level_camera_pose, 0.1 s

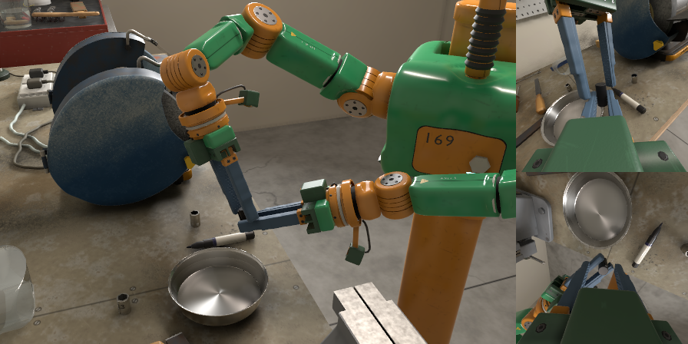R -24 429 636, 35 92 -16, -45 31 84, 45. L -15 451 634, -92 33 18, 24 14 96, 16. Camera 544, 0 49 87, 100 0 0
R494607409535592484455531584045 L496613409408533518524514596016

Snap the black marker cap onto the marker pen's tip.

R494607409535592485455531584045 L496613409408533518524514596000
